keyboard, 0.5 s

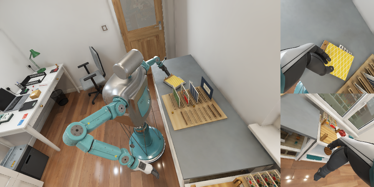R -136 913 266, 0 100 0, 93 0 -38, 96, tips 15 -12 123, 21 106 124, 4 106 125. L 137 960 1262, 44 52 -73, -14 -76 -63, 18, tips 15 -30 124, 21 -63 125, 4 -63 125. Base. Camera 1076, -14 68 72, 98 20 0

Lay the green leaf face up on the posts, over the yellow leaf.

L> d14 f14 s95 i14 e18 l22
